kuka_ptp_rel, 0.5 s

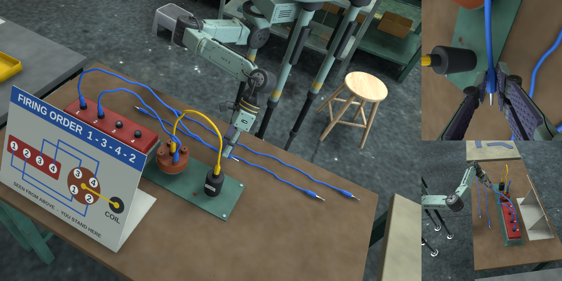R joints -11 105 -83 102 73 -88 -36, 559 517 937, 46 31 -83, -39 -77 -50, 14. Torso joints 592. Base. Camera 940 1063 1742, -33 -56 -76, -92 36 13

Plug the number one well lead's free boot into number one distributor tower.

PTP_REL {A1 11.09, A2 3.04, A3 -6.27, A4 17.88, A5 -28.64, A6 6.16, A7 7.74}
GRIP(0.0)
